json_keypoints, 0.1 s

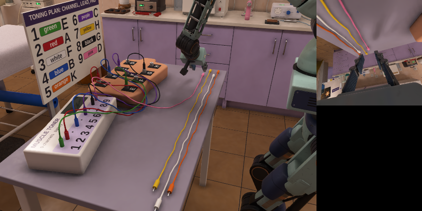R 491 -199 76, 6 -78 -62, 100 8 0, 40. Base. Camera 133 965 549, 38 -78 -49, -90 -44 -1
{"arm": {"points": [484.1, -105.4, 151.2, 460.7, -201.1, 76.4, 520.9, -196.5, 76.1]}, "base": [0.0, 0.0, 0.000]}

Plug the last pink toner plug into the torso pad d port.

{"arm": {"points": [472.5, -111.9, 125.2, 454.5, -212.2, 55.1, 514.4, -205.0, 55.4]}, "base": [-0.1, 0.1, 0.000]}
